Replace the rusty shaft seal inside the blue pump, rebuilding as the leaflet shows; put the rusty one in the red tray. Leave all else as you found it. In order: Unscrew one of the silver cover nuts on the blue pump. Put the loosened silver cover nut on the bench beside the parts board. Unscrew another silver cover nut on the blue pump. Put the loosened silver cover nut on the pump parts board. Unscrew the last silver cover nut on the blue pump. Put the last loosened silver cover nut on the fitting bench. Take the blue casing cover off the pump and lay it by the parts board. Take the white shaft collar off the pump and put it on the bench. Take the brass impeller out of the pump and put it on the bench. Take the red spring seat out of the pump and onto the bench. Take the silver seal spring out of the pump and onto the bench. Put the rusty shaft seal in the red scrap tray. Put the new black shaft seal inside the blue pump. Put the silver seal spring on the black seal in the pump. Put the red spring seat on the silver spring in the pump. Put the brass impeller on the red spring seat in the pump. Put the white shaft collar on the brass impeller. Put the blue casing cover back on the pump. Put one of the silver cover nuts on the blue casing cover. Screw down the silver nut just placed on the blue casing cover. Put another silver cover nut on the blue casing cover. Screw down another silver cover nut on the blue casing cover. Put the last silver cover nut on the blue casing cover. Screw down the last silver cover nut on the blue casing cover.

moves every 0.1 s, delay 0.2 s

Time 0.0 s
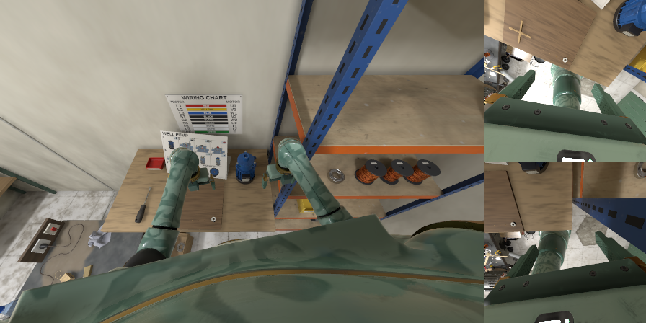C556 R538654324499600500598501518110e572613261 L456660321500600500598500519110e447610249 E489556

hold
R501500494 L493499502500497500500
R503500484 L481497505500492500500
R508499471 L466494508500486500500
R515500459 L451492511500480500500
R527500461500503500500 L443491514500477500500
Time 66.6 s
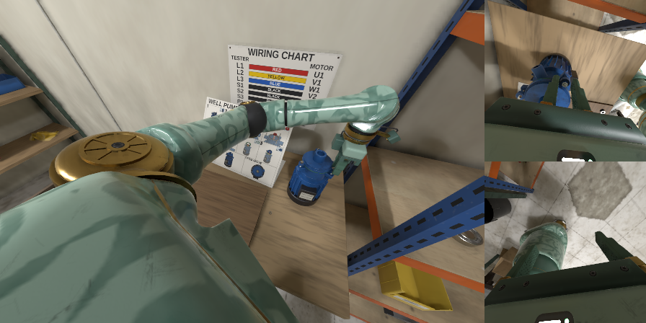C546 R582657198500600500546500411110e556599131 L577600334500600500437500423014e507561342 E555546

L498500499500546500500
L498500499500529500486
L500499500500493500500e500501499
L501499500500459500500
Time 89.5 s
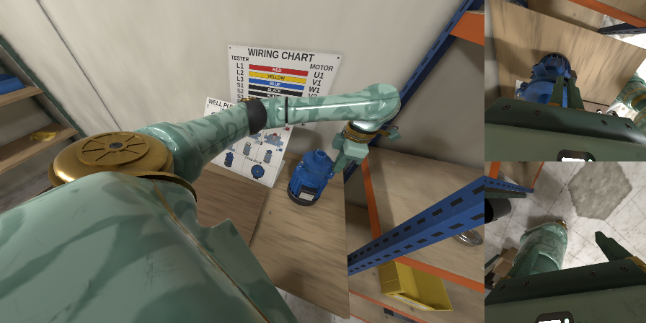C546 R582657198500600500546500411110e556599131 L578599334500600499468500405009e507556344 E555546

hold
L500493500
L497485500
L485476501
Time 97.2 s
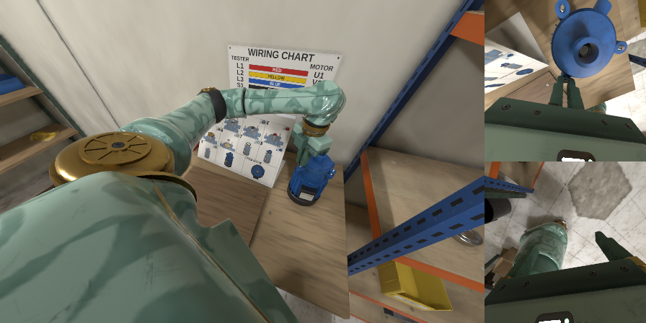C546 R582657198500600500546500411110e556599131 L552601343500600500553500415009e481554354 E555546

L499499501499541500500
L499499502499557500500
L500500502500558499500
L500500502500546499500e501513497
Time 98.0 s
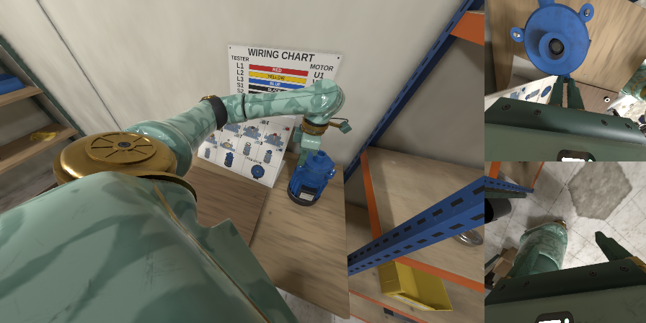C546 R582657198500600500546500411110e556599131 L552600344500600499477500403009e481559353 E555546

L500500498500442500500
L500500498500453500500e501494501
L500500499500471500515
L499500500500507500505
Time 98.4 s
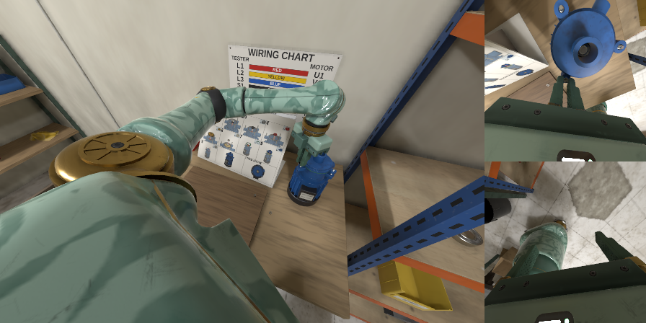C546 R582657198500600500546500411110e556599131 L552600343500600500553500415009e481554355 E555546

L499499501500541500500
L499499501500557500500
L500500502500558500500
L500500502500547500500
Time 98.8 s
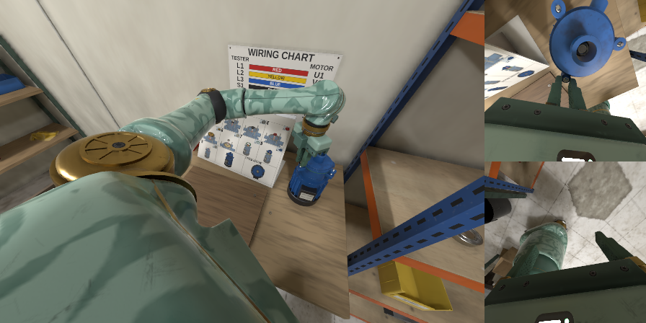C546 R582657198500600500546500411110e556599131 L552600343500600500503500400014e481556354 E555546

L500500501500529500486
L500499500500493500500e500501500
L499500498500459500500
L500500498500443500500
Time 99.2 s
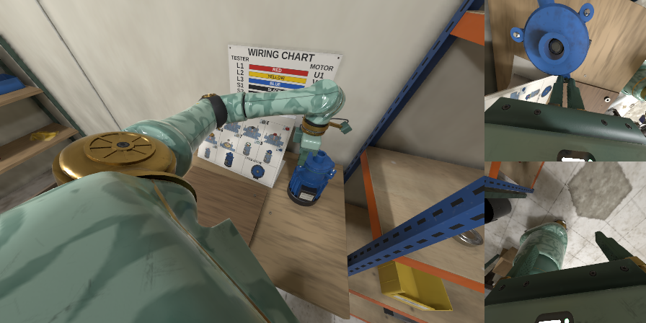C546 R582657198500600500546500411110e556599131 L552600344500600500477500403009e481558353 E555546

L500500498500442501500
L500500498500452501500
L500500499500471500514
L499500500500507500505e500505499
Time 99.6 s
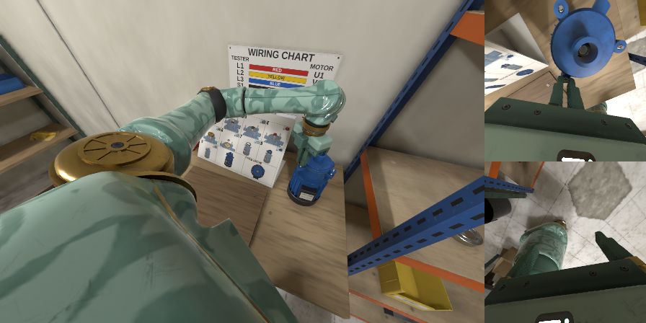C546 R582657198500600500546500411110e556599131 L552600343500600500553500415009e481553355 E555546

L499499501500541500500
L499499502500557499500
L500500502500558499500
L500500502500547500500
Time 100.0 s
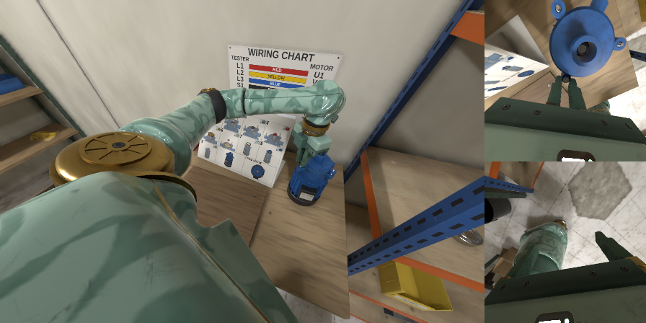C546 R582657198500600500546500411110e556599131 L552600343500600500514500401014e481556354 E555546

L500500501500529500486
L500499499500492500500e500500500
L499500498500459501500
L500500497500443501500
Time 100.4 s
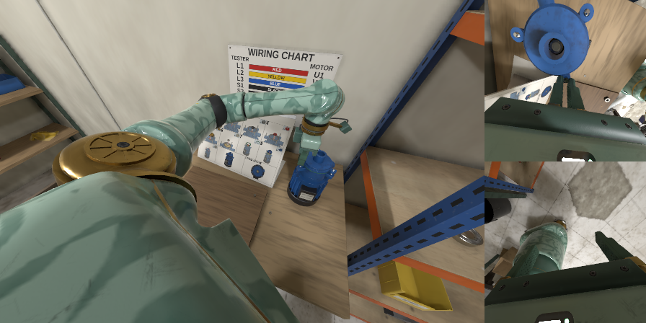C546 R582657198500600500546500411110e556599131 L552600344500600500486500401009e481558353 E555546

L500500498500442500500
L500500498500453500500
L500500499500471500514
L499500500500507500505e501505499
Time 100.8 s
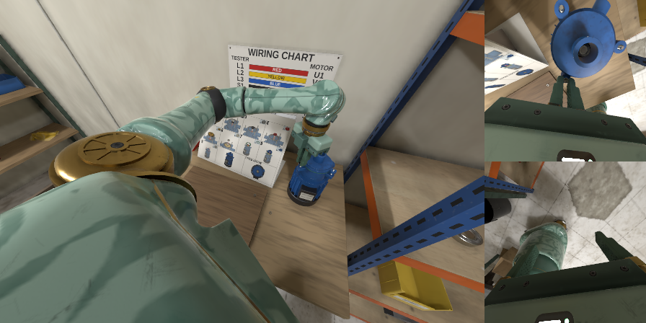C546 R582657198500600500546500411110e556599131 L552600343500600500557500418009e481553355 E555546

L499499501500541500500
L499499502500557500500
L500500502500558500500
L500500501500547500500
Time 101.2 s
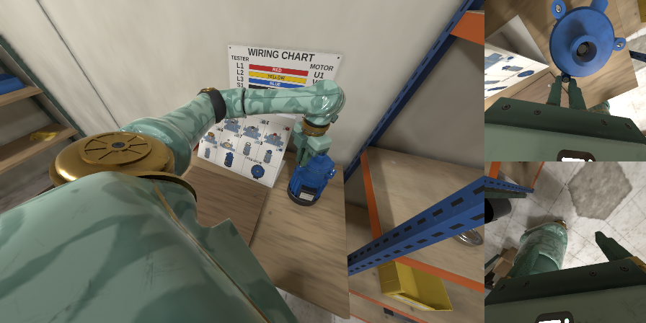C546 R582657198500600500546500411110e556599131 L552600343500600500514500401014e481556354 E555546

L500500501500529500486
L500499500500493500500e500501500
L499499498500459500500
L500499498500443500500
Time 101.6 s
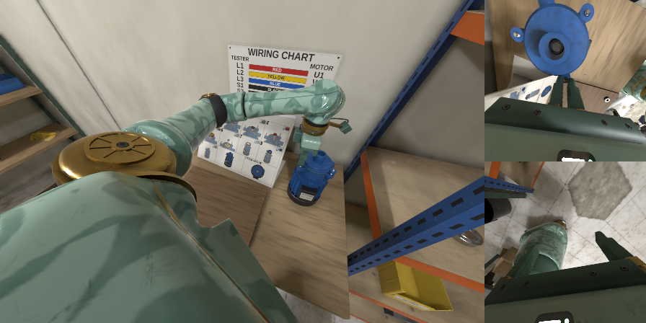C546 R582657198500600500546500411110e556599131 L552600344500600500477500403009e481558353 E555546

L500500498500442500500
L500500498500453501500
L500500499500471501514
L499500500500507500505e500505499
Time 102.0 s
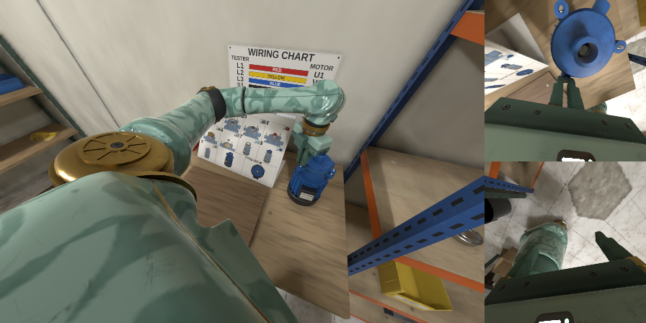C546 R582657198500600500546500411110e556599131 L552600343500600500557500418014e481553355 E555546

L499499501500541499500
L499499502500557499500
L500500502500558500500
L500500501500547500500
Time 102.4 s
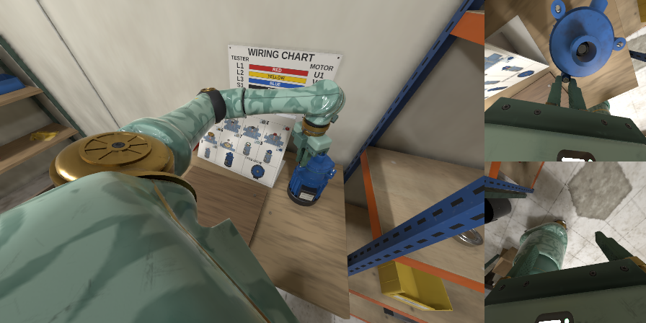C546 R582657198500600500546500411110e556599131 L552600343501600500514500401014e481556354 E555546

L500500501500529500486
L499499500500493500500e500501500
L499499498500459501500
L500499498500443501500
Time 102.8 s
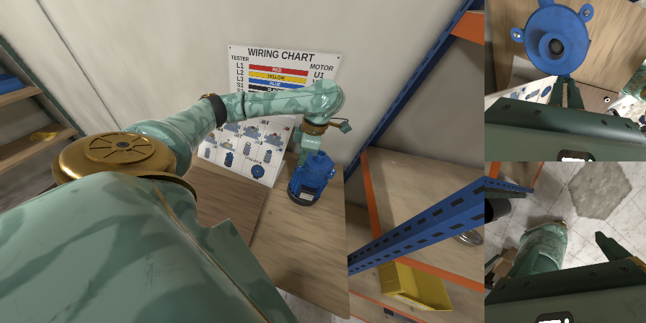C546 R582657198500600500546500411110e556599131 L552600344500600500477500403009e481558354 E555546

L500499498500442500500
L500500498501453500500
L500500499500471501514
L499499500500507500505
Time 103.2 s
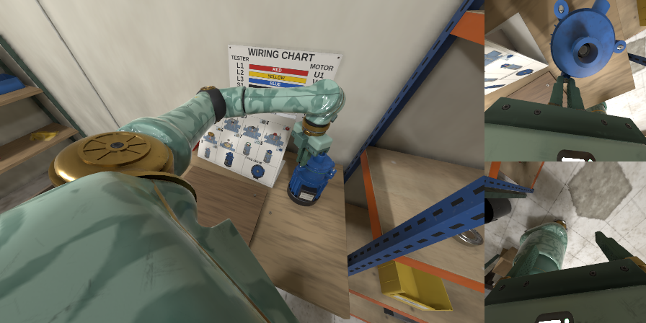C546 R582657198500600500546500411110e556599131 L552600343500600500553500415009e481553355 E555546

L499499501500541500500e500511498
L499500502500557500500
L500500502500558500500
L500500502500547500500
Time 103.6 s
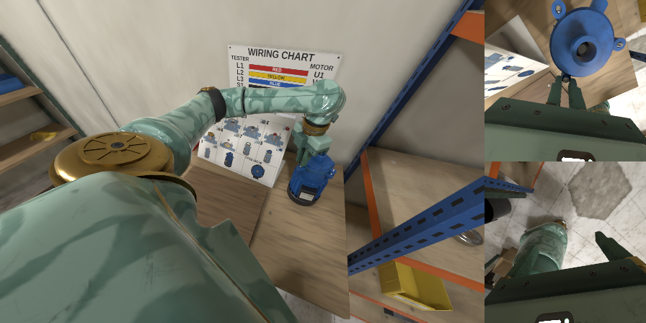C546 R582657198500600500546500411110e556599131 L552600343500600500503500400014e481556354 E555546

L499500501500529500486
L499499499500493500500
L499499498500459500500e499494501
L500499498500443500500
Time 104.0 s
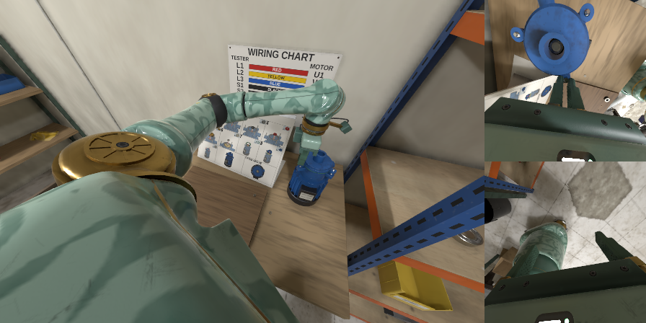C546 R582657198500600500546500411110e556599131 L552600343500600500486500401009e481558354 E555546

L500499498500442500500
L500499498500453500500
L500499499500467500500
L500499500500482500500
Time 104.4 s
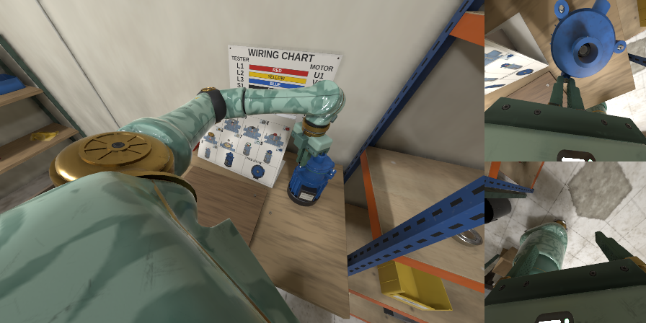C546 R582657198500600500546500411110e556599131 L552600343500600500553500415009e481554355 E555546

hold
hold
L499499501500525500514
L499499502500550500505
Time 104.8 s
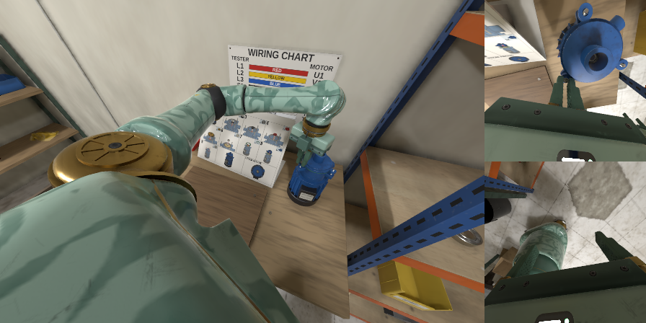C546 R582657198500600500546500411110e556599131 L552600343500600500566500425009e481553355 E555546

L499499502500559500500e501514497
L499500501500558500500
L500501501500547500500
L500500501500529500486
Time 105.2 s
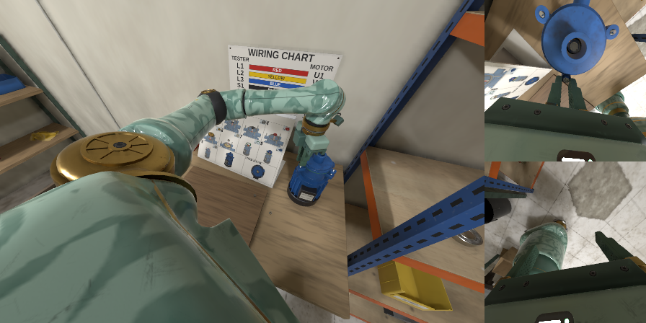C546 R582657198500600500546500411110e556599131 L552600343500600500493500400014e481558354 E555546

L500500500500493500500
L499500498500459500500
L499500498501443500500e499490503
L500500498500442501500
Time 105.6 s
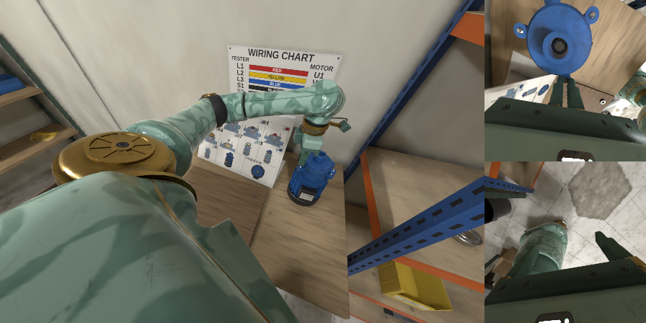C546 R582657198500600500546500411110e556599131 L552601344500600500496500400009e481557354 E555546

L500500498500452501500
L500500499500470500514
L499500500500507500505
L499499501500541500500
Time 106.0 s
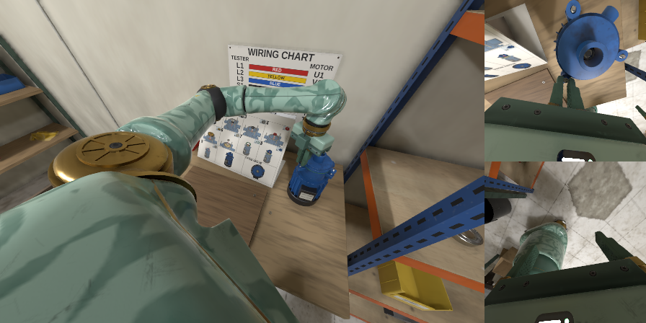C546 R582657198500600500546500411110e556599131 L552600343500600500560500420023e481553355 E555546

L499499502499557499500e500514497
L500500502499558499500
L500500501500547500500
L500500501501529500486
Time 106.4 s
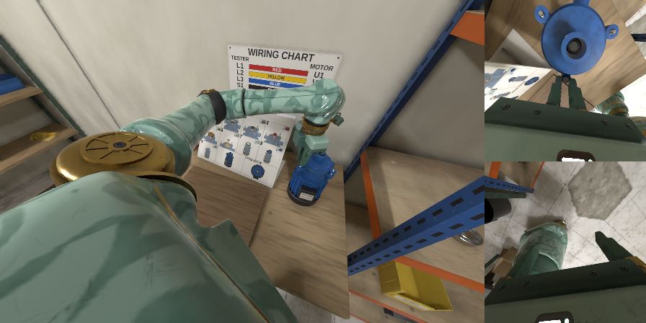C546 R582657198500600500546500411110e556599131 L552600343500600499493499400014e481558354 E555546

L500499500501493500500
L499500498501459500500
L500500498500443500500e498489503
L500500498500442501500
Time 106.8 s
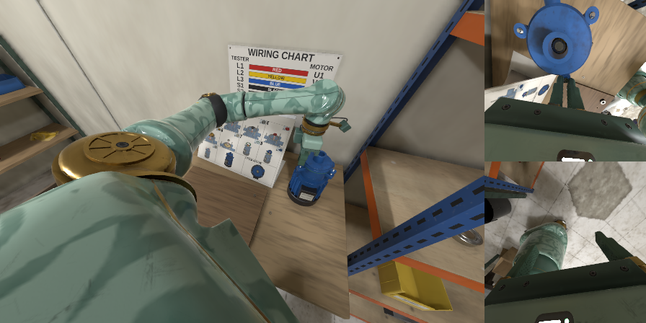C546 R582657198500600500546500411110e556599131 L552600343500600500497500400009e481557354 E555546

L500500498500453501500
L500500499500471500514
L499500500500507499505
L499499501499541500500e500511498
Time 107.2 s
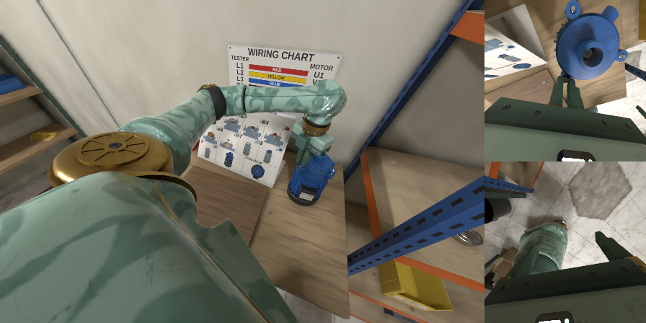C546 R582657198500600500546500411110e556599131 L552600343500600500560500420023e481552355 E555546

L499499502499557500500
L500500502500558500500
L500500502501547499500
L500500501500529500486
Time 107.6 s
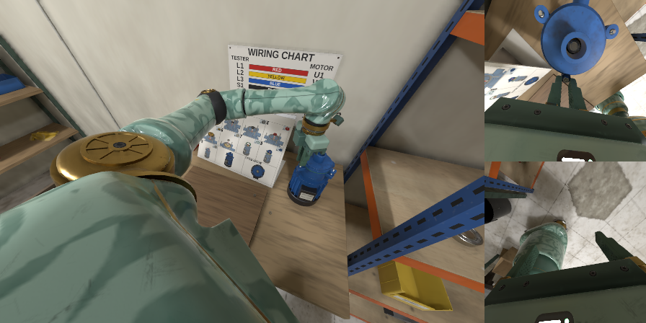C546 R582657198500600500546500411110e556599131 L552600343500600499493499400014e481557354 E555546

L499499499500493500500
L499499498500459500500
L500499498500443500500e499490502
L500499498500442501500
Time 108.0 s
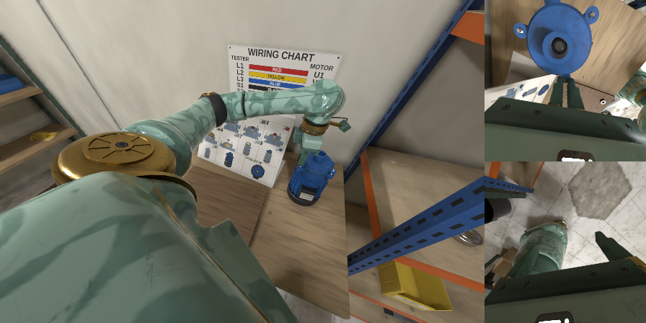C546 R582657198500600500546500411110e556599131 L552600343500600500507500400009e481556354 E555546

L500499498500453501500
L500500499500471500514
L500500500500507500505
L499499501500541500500
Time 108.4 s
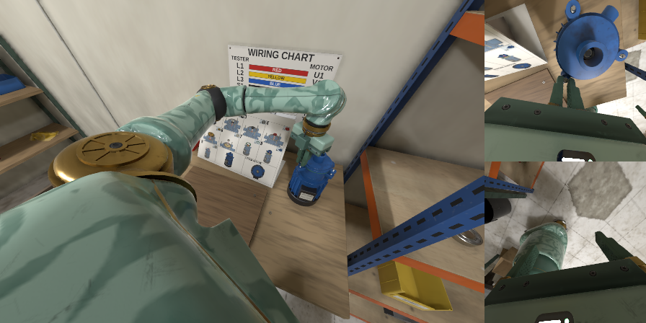C546 R582657198500600500546500411110e556599131 L552600343500600500559500420011e481553355 E555546

L499499502500557499500e499513498
L499500502500557499500
L500500501500546500500
L500500501500529500486
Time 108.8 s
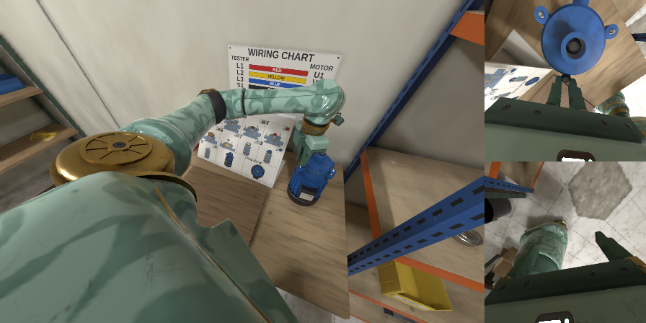C546 R582657198500600500546500411110e556599131 L552600343500600500493500400014e481557354 E555546

L500500500500493500500
L499500498500459501500e500494501
L500500498500443501500
L500500498500442500500
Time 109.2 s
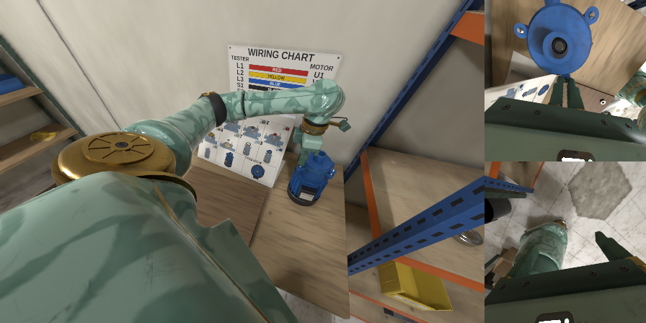C546 R582657198500600500546500411110e556599131 L552600343500600500508500400009e481557354 E555546

L500500498500453500500
L500500499500471500515
L499500500500507500505
L499500501500541500500
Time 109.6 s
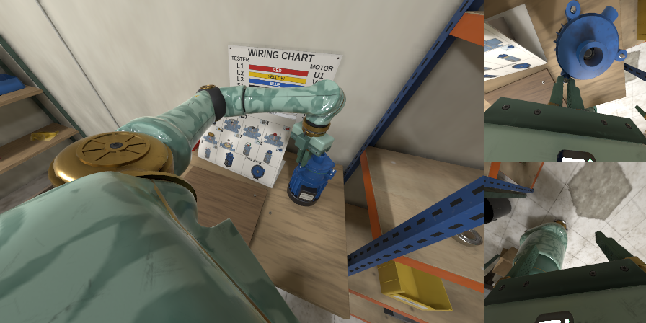C546 R582657198500600500546500411110e556599131 L552600343500600500559500419018e481553355 E555546

L499499502500557500500e502514497
L500499502500558500500
L500500502500547500500
L500500501500529500486
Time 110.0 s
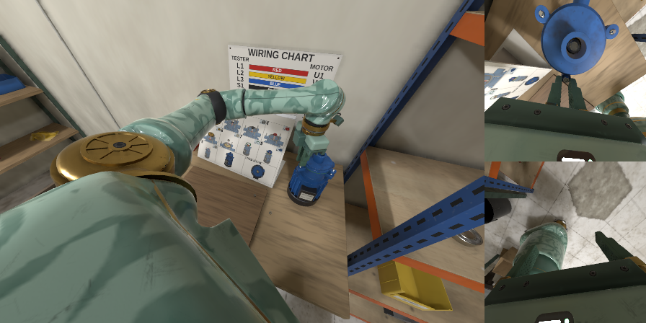C546 R582657198500600500546500411110e556599131 L552600343500600500493500400014e481557354 E555546

L500500499500493500500
L500500498500459500500
L500500498500443500500
L500500498500442501500e500490502
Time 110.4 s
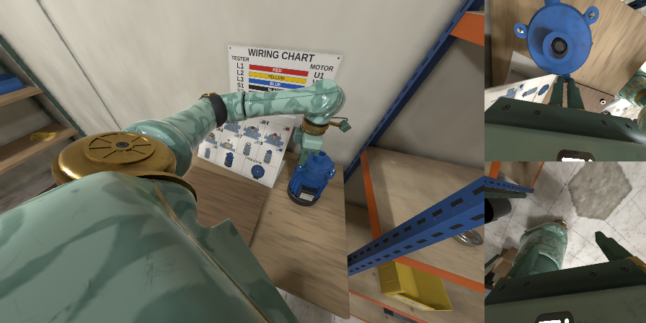C546 R582657198500600500546500411110e556599131 L552600343500600500497500400009e481557354 E555546

L500500498500453501500
L500500499500471500515
L500500500500507500505
L499499501500541500500
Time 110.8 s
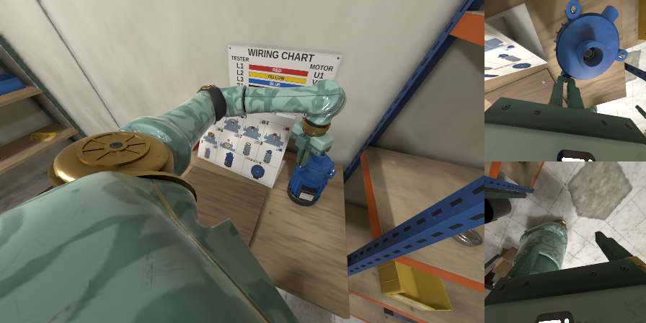C546 R582657198500600500546500411110e556599131 L552600343500600500560500420017e481553355 E555546

L499499502500557499500
L499500502500558499500e501515497
L500500502500547500500
L500500501500529500486
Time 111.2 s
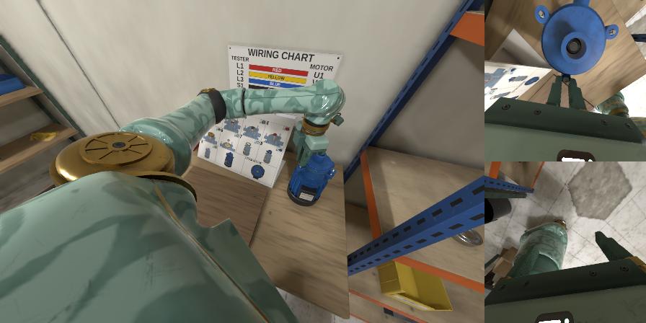C546 R582657198500600500546500411110e556599131 L552600343500600500484500401014e481557354 E555546

L500499500500493500500
L499500498500459500500
L500500498500443501500
L500500498500442501500
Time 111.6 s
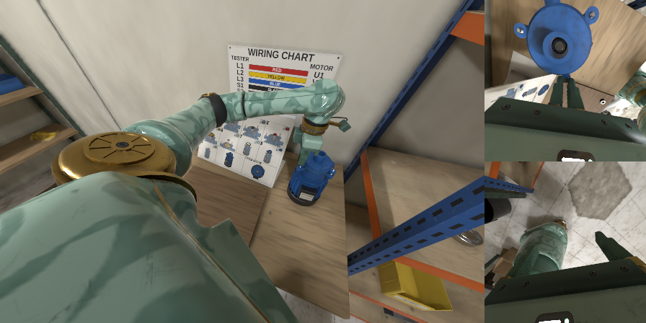C546 R582657198500600500546500411110e556599131 L552600343500600500496500400009e481557354 E555546

L500500498500452500500
L500500499500467500500e499496501
L500500499500482500500
hold
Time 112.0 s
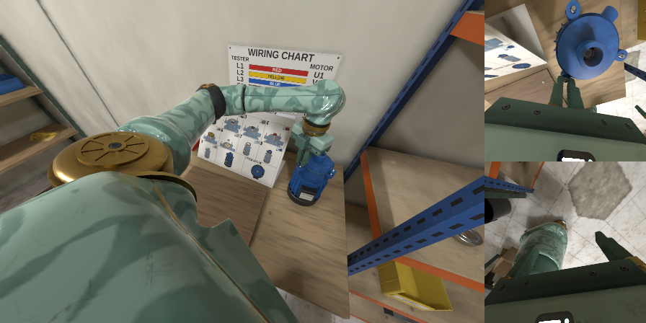C546 R582657198500600500546500411110e556599131 L552600343500600500561500421009e481552355 E555546

hold
hold
L499500501500525500514
L499500502500550500505
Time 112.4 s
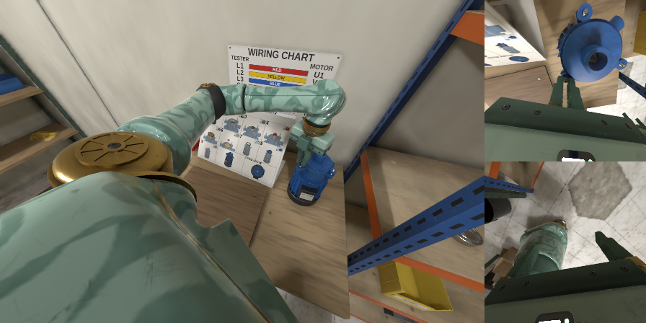C546 R582657198500600500546500411110e556599131 L552600343500600500566500425009e481552355 E555546

L499500502500559500500
L500499502500558500500e502514497
L500499501500547500500
L500500500500528500486
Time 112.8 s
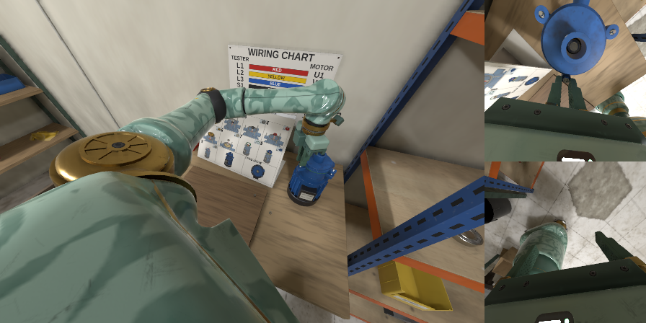C546 R582657198500600500546500411110e556599131 L552600343500600500492500400014e481557354 E555546

L500500500500492500500
L499500498500459500500
L500500498501443500500
L500500498500442501500
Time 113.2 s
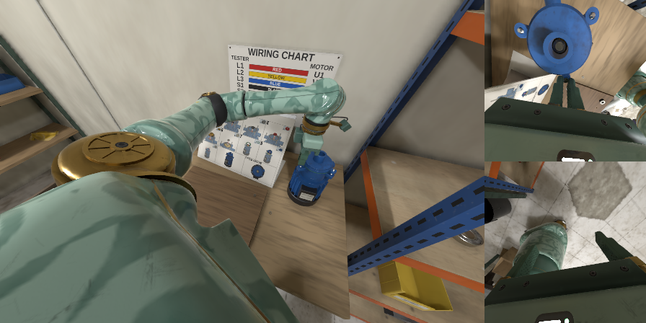C546 R582657198500600500546500411110e556599131 L552600343500600500507500400009e481556354 E555546

L500500498500453501500e500493501
L500500499500471500514
L500500500500507500505
L499500501500541500500
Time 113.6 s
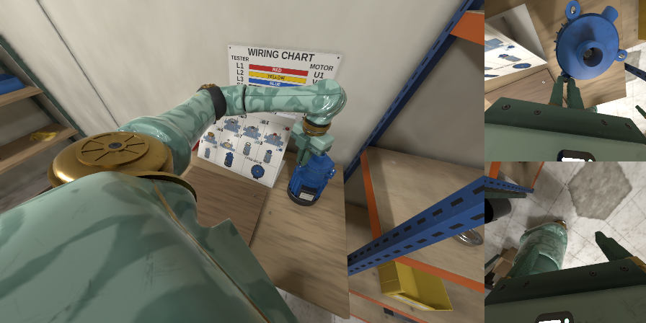C546 R582657198500600500546500411110e556599131 L552600343500600500559500419023e481553355 E555546

L499499502499557499500
L499499502499558499500
L500500501500547500500e502512497
L500500501501529500486
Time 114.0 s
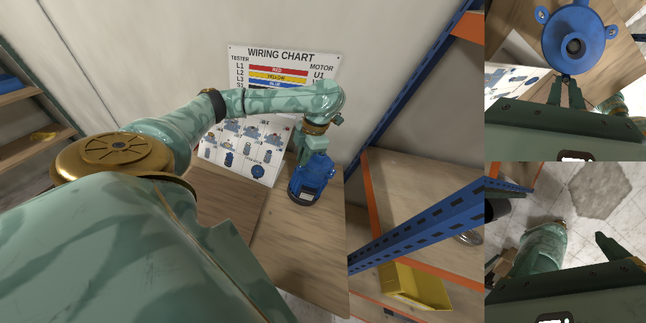C546 R582657198500600500546500411110e556599131 L552600343500600499484499401014e481556354 E555546

L500500500501493500500
L500500498500459500500
L500500498500443500500
L500500498500442501500
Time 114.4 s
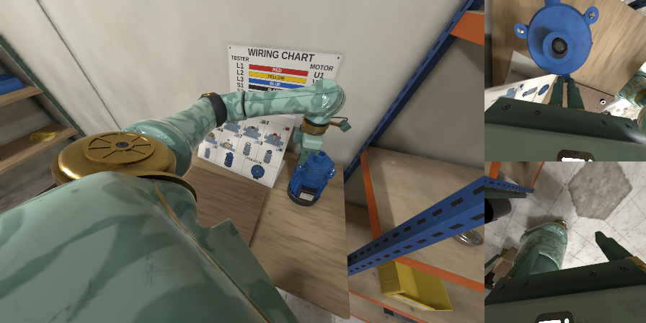C546 R582657198500600500546500411110e556599131 L552600343500600500496500400009e481556354 E555546

L500500498500453501500
L500500499500471500514e501499500
L500500500500507500505
L499499501500541500500
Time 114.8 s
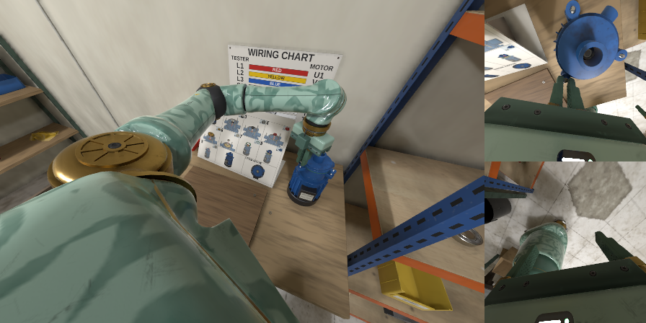C546 R582657198500600500546500411110e556599131 L552600343500600500559500419022e481553355 E555546

L499499502500557499500
L499500502500557499500
L500500502500547500500
L501499501500529500486
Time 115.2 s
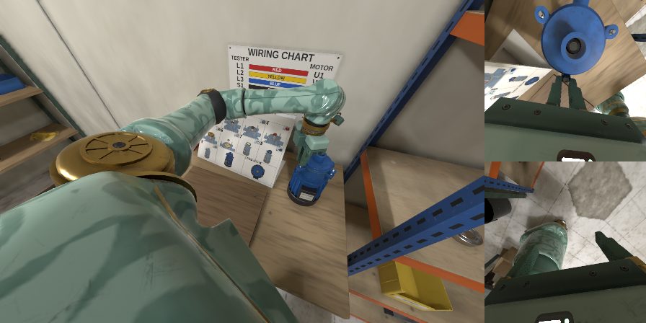C546 R582657198500600500546500411110e556599131 L552600343500600500493500400014e481557354 E555546

L500500499500493500500
L500500498500459500500e499493502
L500500498500443500500
L500500498500442501500
